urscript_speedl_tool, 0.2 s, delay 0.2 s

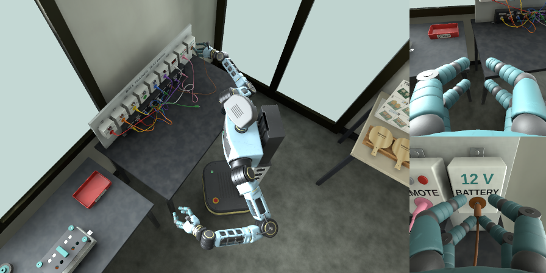R -18 1521 1477, -80 25 54, 56 0 83, 28, tips 19 -23 131, 19 22 131, -19 8 131, -19 -9 131. L -92 1477 307, -65 42 63, 69 0 72, 21, tips 19 19 131, 19 -19 131, -19 -19 131, -19 19 131. Base. Camera 1731, 2 89 45, 100 -3 0

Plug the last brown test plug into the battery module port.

speedl(in_tool([0.004, 0.003, 0.025, 0.00, 0.00, 0.00]), a=5) # right
rq_move(189) # right
set_thumb([0.000, 0.000, 0.000]) # right
set_index([0.000, 0.000, 0.000]) # right
set_middle([0.000, 0.000, 0.000]) # right
set_ring([0.000, 0.000, 0.000]) # right
speedl(in_tool([-0.001, 0.001, -0.003, 0.00, 0.00, 0.00]), a=5) # left
rq_move(205) # left
set_thumb([0.000, 0.000, 0.000]) # left
set_index([0.000, 0.000, 0.000]) # left
set_middle([0.000, 0.000, 0.000]) # left
set_ring([0.000, 0.000, 0.000]) # left
set_base([-0.001, 0.001, 0.00])
